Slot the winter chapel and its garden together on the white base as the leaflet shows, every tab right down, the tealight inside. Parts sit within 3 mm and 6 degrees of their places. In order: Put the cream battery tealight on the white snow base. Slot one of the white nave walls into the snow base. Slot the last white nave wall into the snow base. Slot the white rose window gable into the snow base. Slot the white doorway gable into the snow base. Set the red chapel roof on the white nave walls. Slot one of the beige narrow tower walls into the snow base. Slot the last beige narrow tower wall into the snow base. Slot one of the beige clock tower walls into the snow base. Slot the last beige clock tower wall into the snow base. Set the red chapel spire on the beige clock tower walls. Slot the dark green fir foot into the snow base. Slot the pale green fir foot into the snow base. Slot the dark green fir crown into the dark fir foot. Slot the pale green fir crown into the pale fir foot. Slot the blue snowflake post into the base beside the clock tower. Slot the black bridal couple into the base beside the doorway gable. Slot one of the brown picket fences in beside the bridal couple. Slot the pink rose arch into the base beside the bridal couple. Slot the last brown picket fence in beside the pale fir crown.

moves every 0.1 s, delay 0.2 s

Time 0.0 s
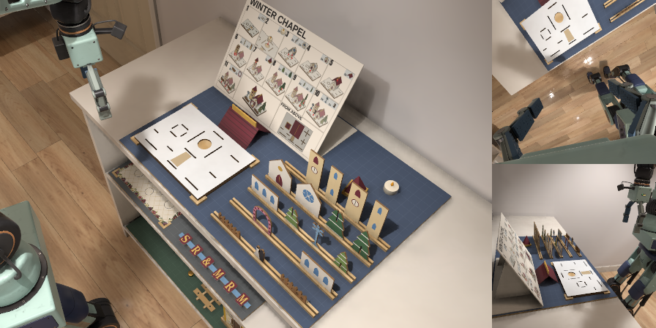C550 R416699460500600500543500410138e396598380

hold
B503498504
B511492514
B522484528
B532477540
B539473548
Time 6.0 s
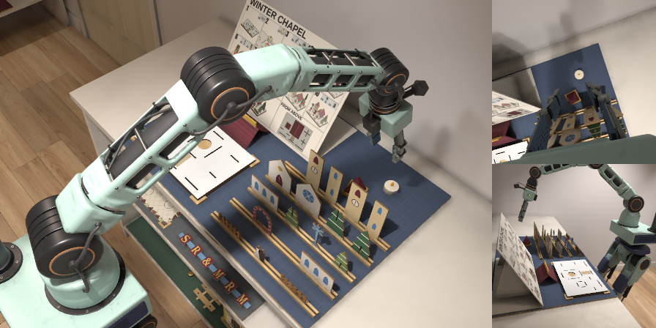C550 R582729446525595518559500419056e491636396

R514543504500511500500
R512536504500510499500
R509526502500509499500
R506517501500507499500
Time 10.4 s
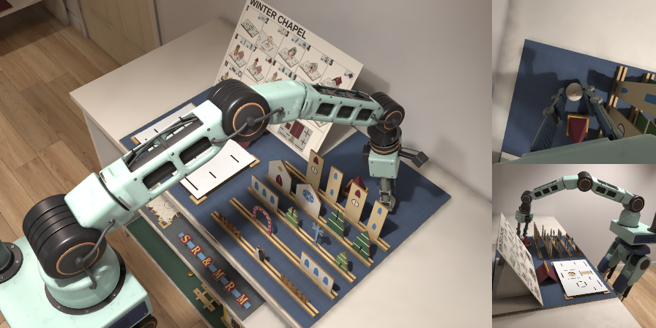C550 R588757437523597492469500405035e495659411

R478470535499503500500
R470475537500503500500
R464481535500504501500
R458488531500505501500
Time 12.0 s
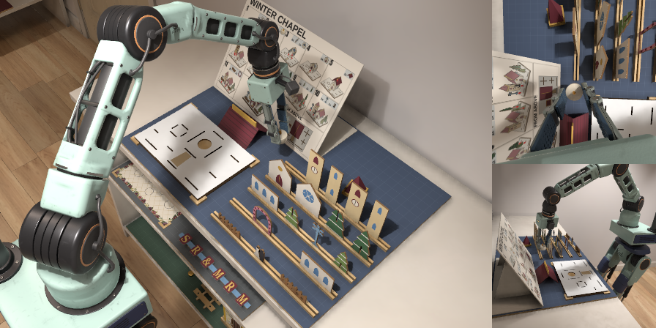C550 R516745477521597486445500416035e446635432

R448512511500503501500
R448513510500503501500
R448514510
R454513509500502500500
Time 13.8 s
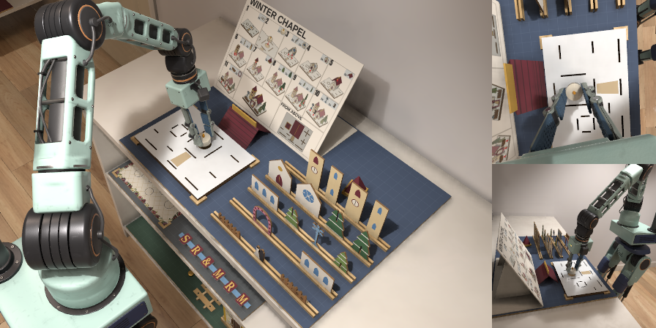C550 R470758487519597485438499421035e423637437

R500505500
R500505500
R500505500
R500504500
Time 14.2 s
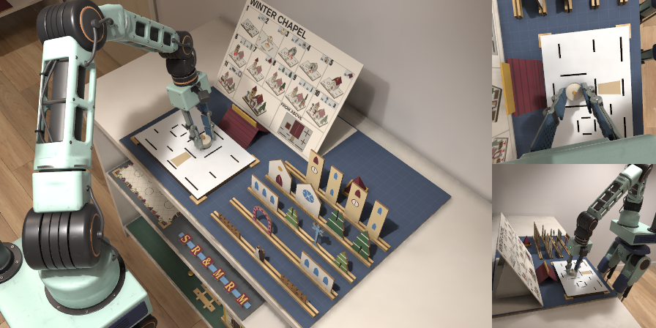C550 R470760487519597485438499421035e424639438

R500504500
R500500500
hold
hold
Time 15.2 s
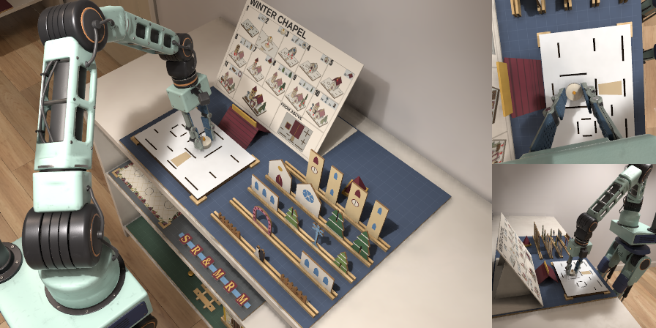C550 R470761487519597485438499421036e424639438

hold
hold
hold
R499497500
R499488501
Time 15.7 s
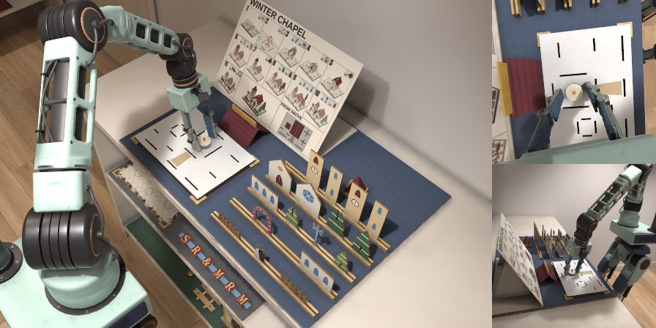C550 R470761487519597485438499421053e424639438

R501480499500501500469
R507477492501501501500
R515477483502502502500
R524479474502503503500
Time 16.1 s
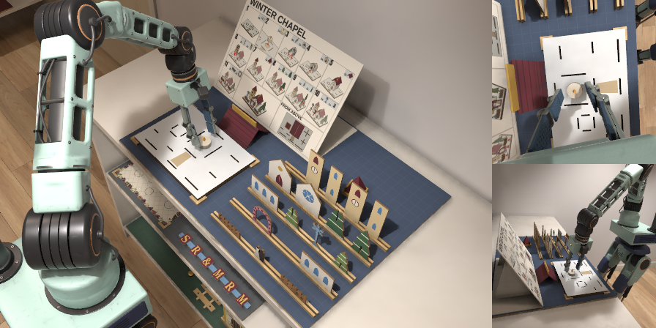C550 R471754486518597485438500422046e424634435

R530482467503503503500
R533486463503504504500
R535488460503504505500
R536492460504504505500
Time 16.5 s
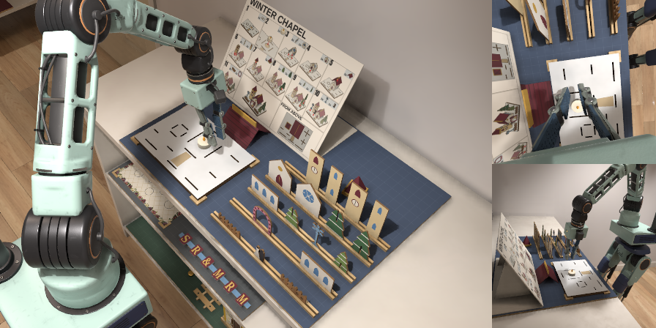C550 R484746472513599489434500425022e432623426

R536495459504505504500
R535498460503505504500
R534500461503504504500
R531503466503503503500
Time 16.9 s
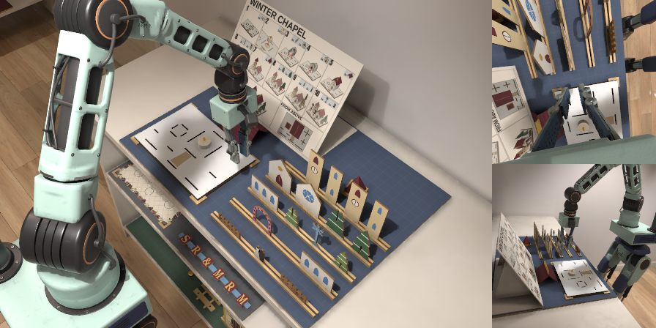C550 R499744454505600495429500430022e444617416

R525506471503503503500
R517506481502503502500
R511505489501502501500
R504503495
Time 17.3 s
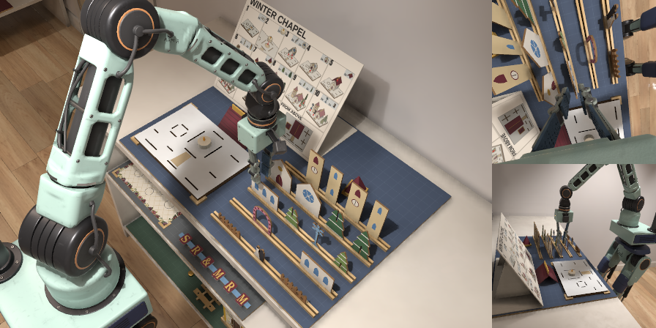C550 R510746441500600499426500433022e454616410

R501501499
hold
hold
R500505500
R500511500
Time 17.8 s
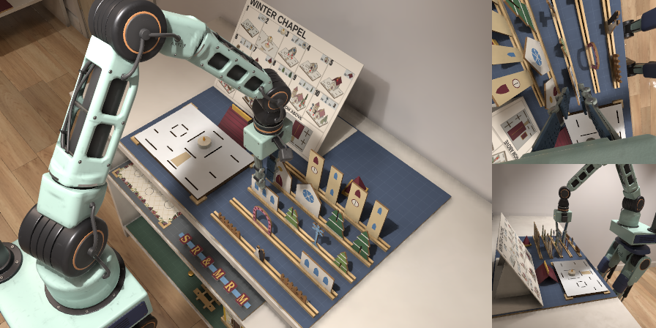C550 R511747440500600499425500434022e456617410

R500514499
R500513499
R500510500
R500507500
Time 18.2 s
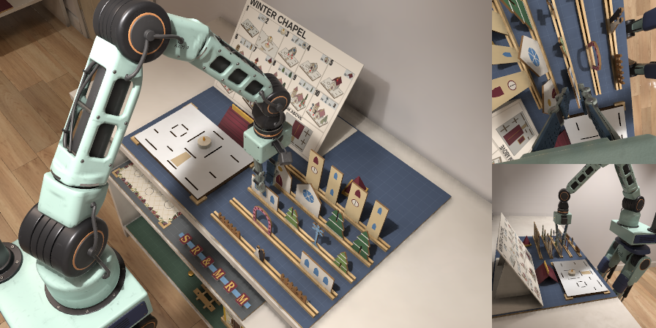C550 R512751440500600499425500434022e458619412

hold
hold
R499500500500500500479
hold
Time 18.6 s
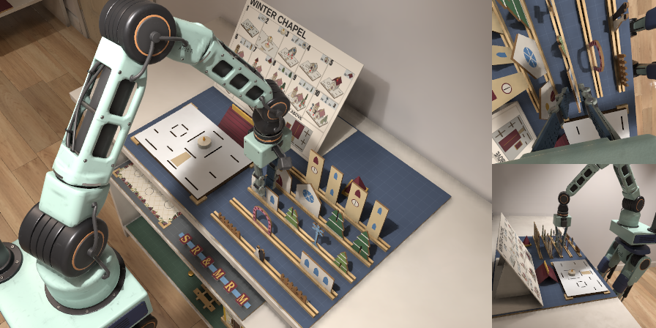C550 R512754440500600499425500434022e458620413

R500500500
hold
hold
hold
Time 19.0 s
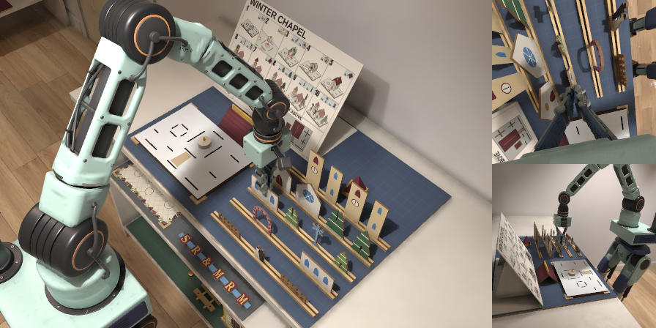C550 R511754440500600499425500434003e458620413

R500499500
R500492500
R501485500
R499480501500497500500
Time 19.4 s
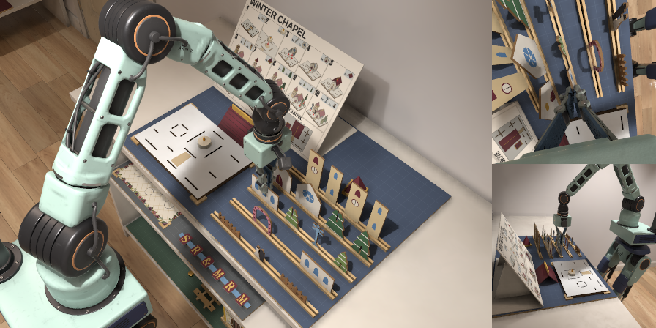C550 R512752440500600499425500434003e458619412

R497480503500493501500
R493480508500488501500
R488482514500483500500
R483483519500481500500
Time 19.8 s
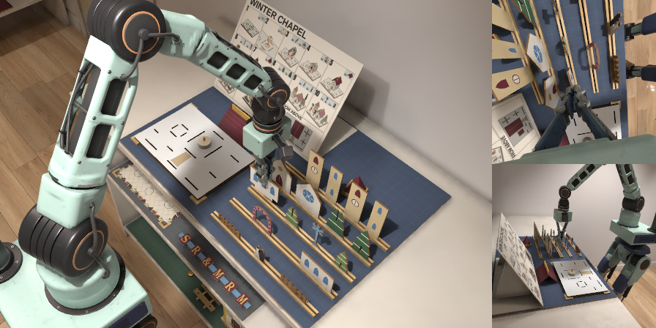C550 R510744442499600500432499426003e455615408

R480485523500481500500
R478488525500482500500
R476490528500481500500
R474491531500481500500
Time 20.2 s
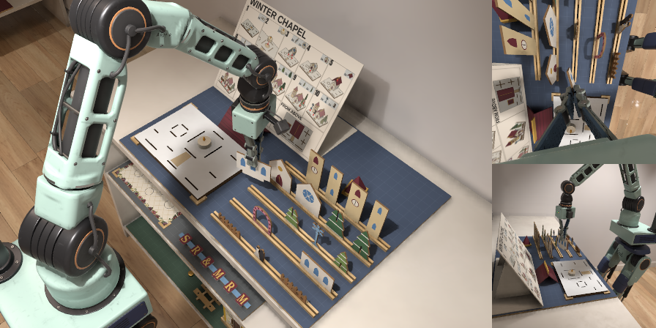C550 R502737451500600500456500410003e449613407

R473492532500481501500
R471494532500481501500
R471496532500481500500
R472498533501481500500
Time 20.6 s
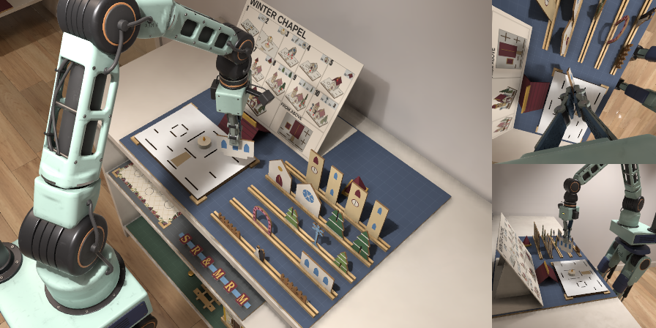C550 R490734465500600499484499401003e445613410

R472501532501481500500
R473503530500482501500
R474504529500481500500
R476507527501481500500
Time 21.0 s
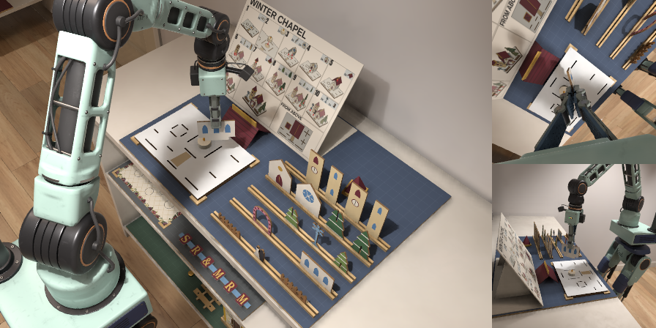C550 R478733479500600499513499401003e442616415

R478509525501481500500
R482511520500481500500
R485514517500481501500
R489516512501483501500
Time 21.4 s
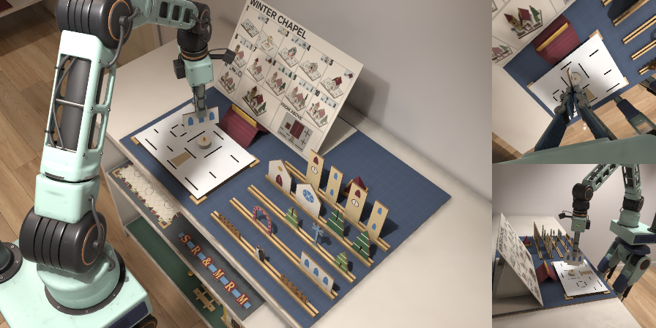C550 R468737490501600499541499409003e441621421

R493516508501484500500
R495516504501486500500
R498514501501489500500
R500510499500494500500
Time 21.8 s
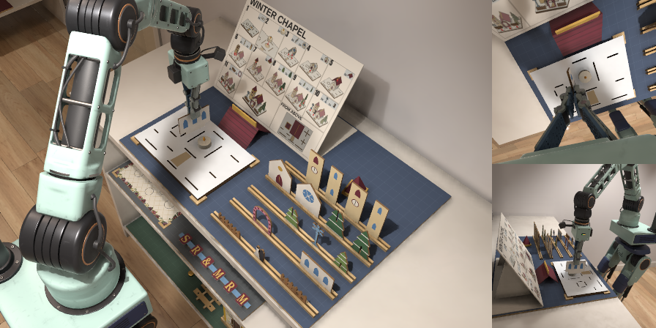C550 R464744494500600500562499422003e443625425

R500505500
R500502500
hold
hold
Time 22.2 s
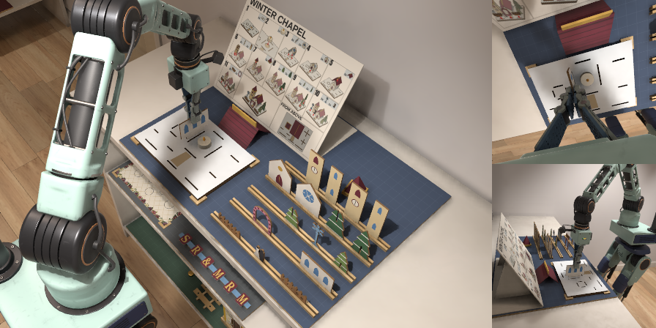C550 R464747494500600499567499425003e443626426

hold
R500501501
R501502501
R501504500
R501505500
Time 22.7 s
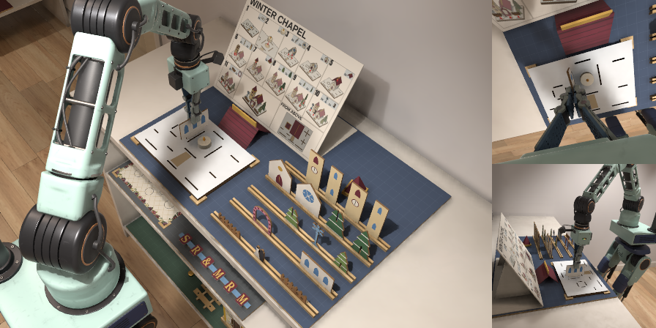C550 R464748494500600500566499425003e443626426

R500505500
R500505500
R500506500
R500506500
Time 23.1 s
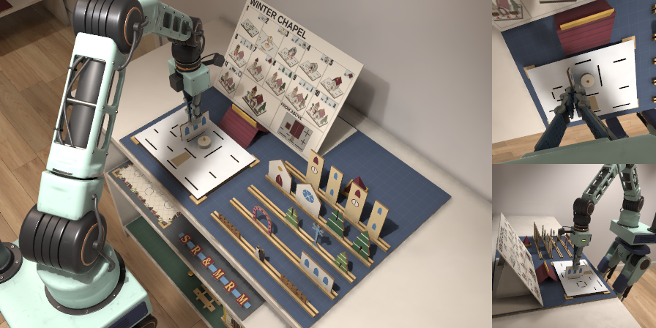C550 R465750494500600500566499425003e444627427

R500505500
R500505500
R500505500
R500505500
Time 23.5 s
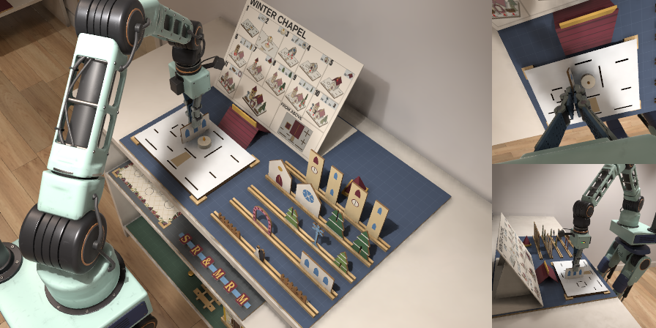C550 R465752494500600500566499425003e444629428

R500500500
hold
hold
hold
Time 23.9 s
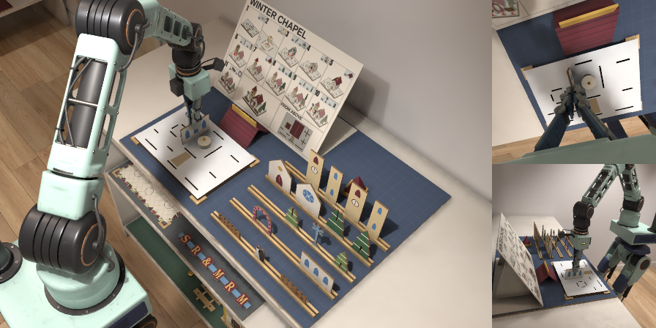C550 R465753494500600500566499425003e444629428

hold
hold
R500500500500500500510
R500500500500500500509
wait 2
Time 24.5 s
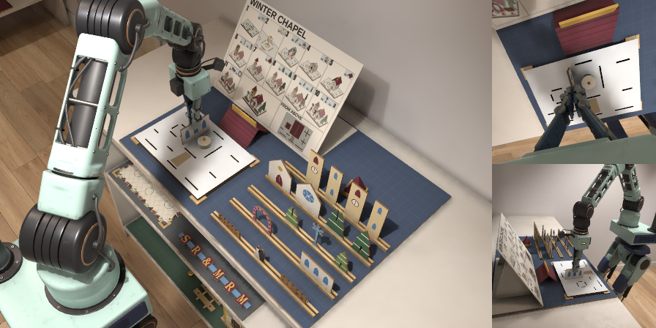C550 R465753494500600500566499425011e444629428

R500498500
R499488501
R499479501500500500507
R503476495500503500500
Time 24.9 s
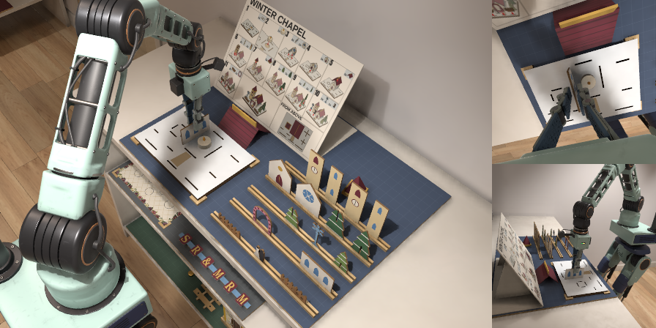C550 R465751494500600500566499425015e444628427

R510479486500507500500
R517482476500511500500
R522485467500513500500
R527489460499516500500
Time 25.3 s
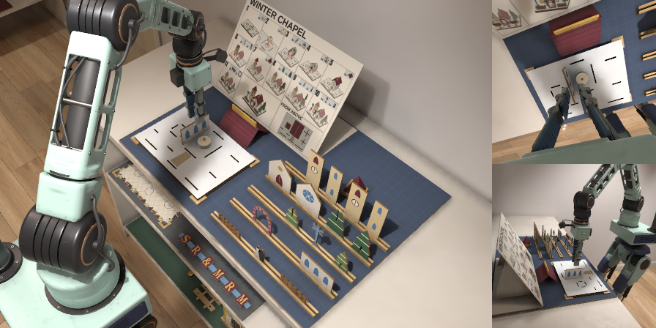C550 R468741488501600500559500419022e443621421

R530492457499517500500
R531495456500518500500
R530496455500519500500
R531497454499519500500
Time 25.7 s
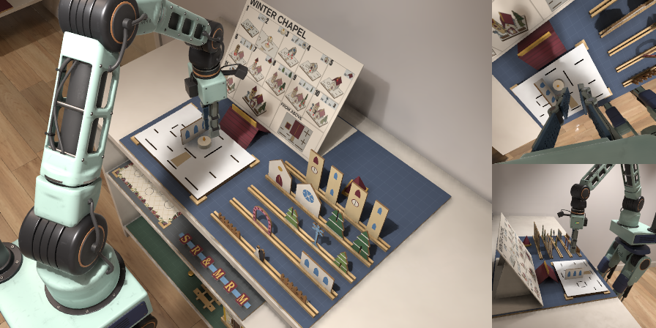C550 R481737470501600500536500407022e446613410

R530499455499518500500
R531500455499519500500
R531501455499519500500
R530502455499519500500
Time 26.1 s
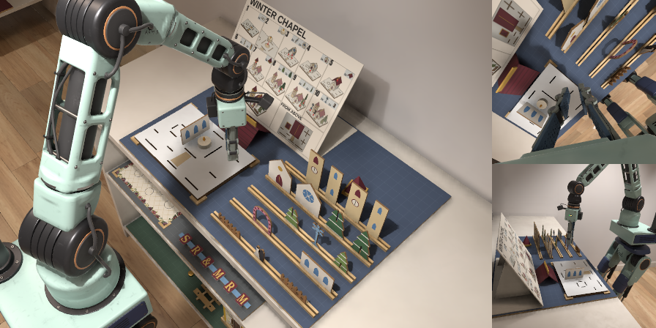C550 R494737449500600500508500400022e449609402

R530503455499519500500
R531503456500518500500
R532504455500519500500
R532504454499519500500
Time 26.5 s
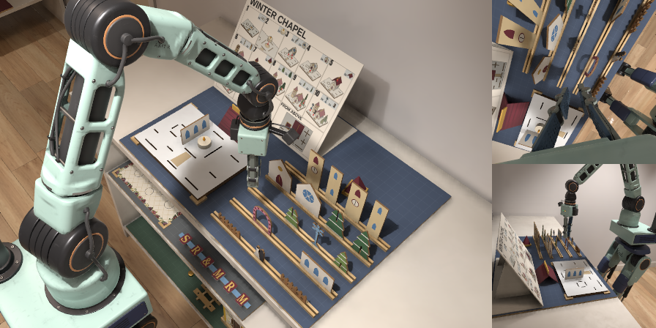C550 R508738430500600500479500402022e454608396

R530505455499519500500
R531506455499519499500
R531507456500517499500
R531508456500516499500
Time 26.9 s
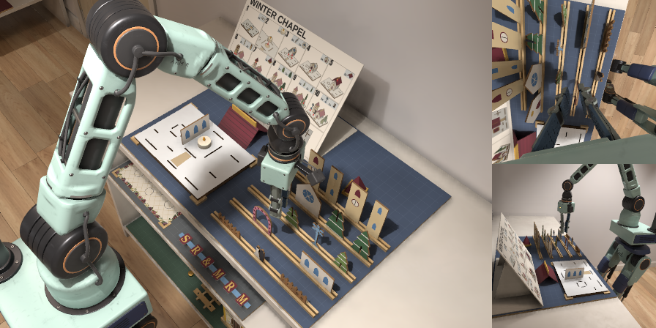C550 R521740410500600500452499412022e461610393

R530509457499515500500
R527510462499514500500
R522510469500512499500
R516508479500509499500
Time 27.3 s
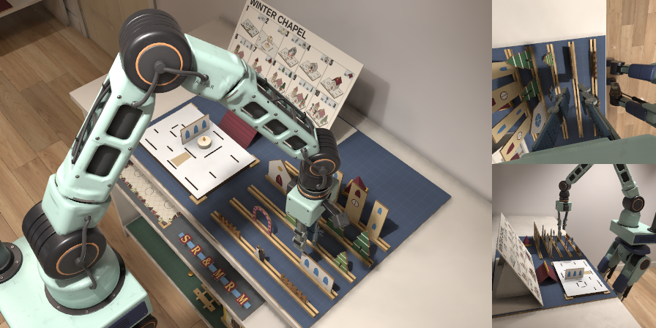C550 R534744391499600499433499426022e471614389

R510506487500507499500
hold
R501501499
hold
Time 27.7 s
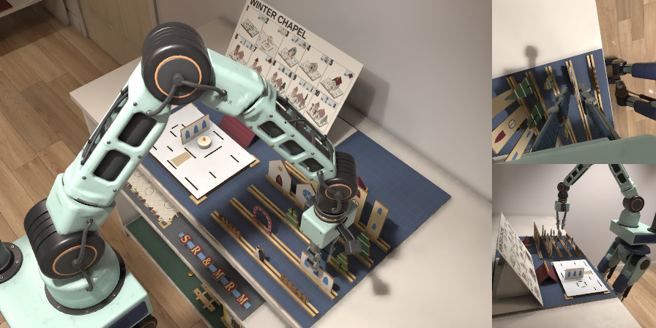C550 R539747385500600500425500434022e476617388

R500500500
R500501500
R499505500
R499510500500500501500
R500514500
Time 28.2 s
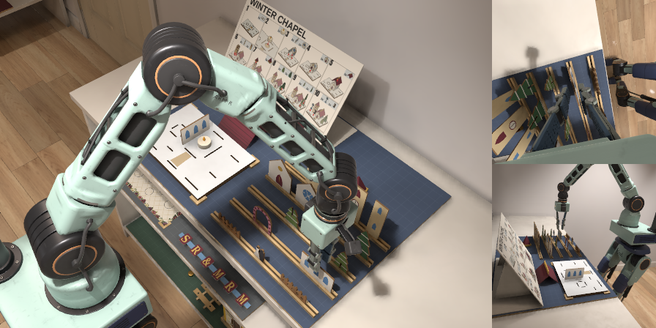C550 R539747385500600500425500433022e476617388

R501514501
R500510501
R500505500
hold
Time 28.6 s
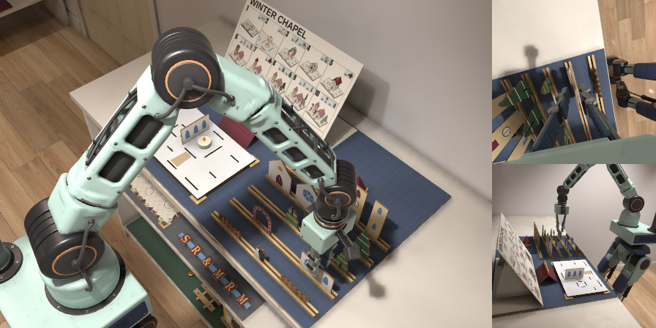C550 R539753385499600500425499433022e479620389

hold
R500500500500500500478
hold
hold
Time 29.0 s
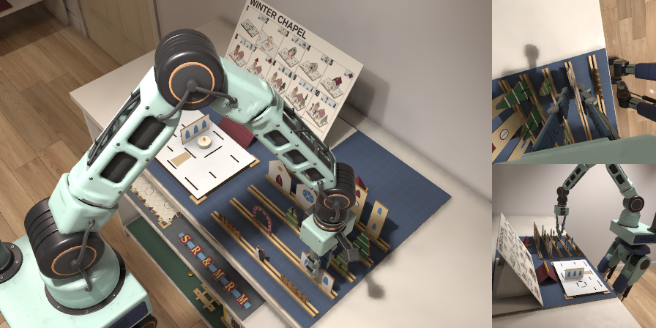C550 R539754385499600500425499434022e479620389

hold
hold
hold
R500498500
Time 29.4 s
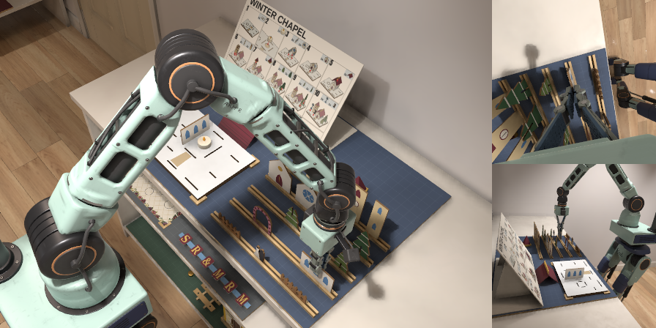C550 R539754385499600500425499434003e479620389

R500490499
R500481500
R497474504500497500500
R494471509500493500500
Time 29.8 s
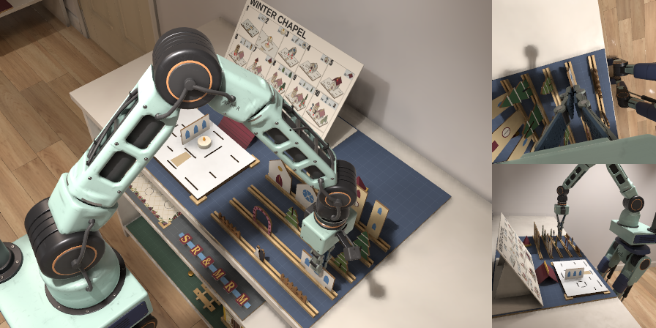C550 R539749385499600500425499433003e477618389

R489469515499490500500
R485469522499487500500
R481471528500485500500
R478473533500484501500
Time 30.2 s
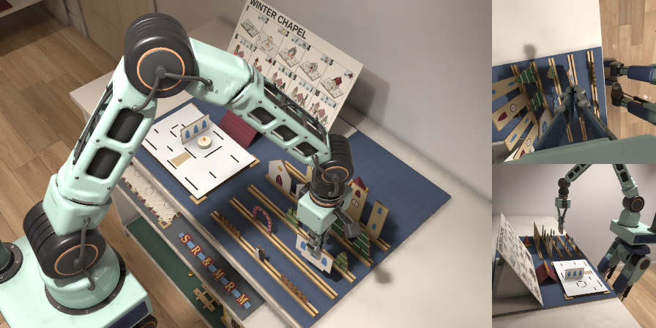C550 R535736391500600499436500423003e467611388

R475477537500483501500
R473481541500482501500
R471486544500481501500
R471491545500481501500
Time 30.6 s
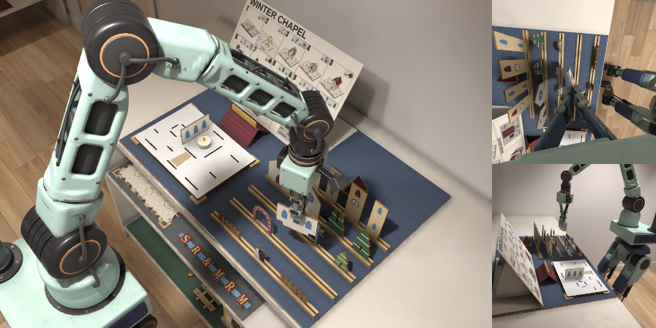C550 R524726407500600499458499409003e456605387

R470497546500481501500
R470502546501481500500
R471506545501481500500
R471509544501481500500
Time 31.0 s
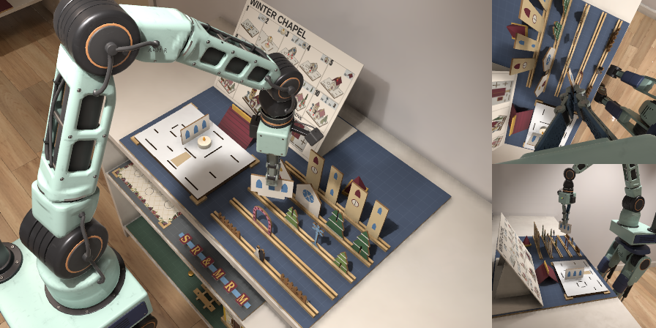C550 R511724427500600499486499401003e450604390

R471512545501481500500
R471514544500481501500
R472517543500481501500
R473519542501481500500
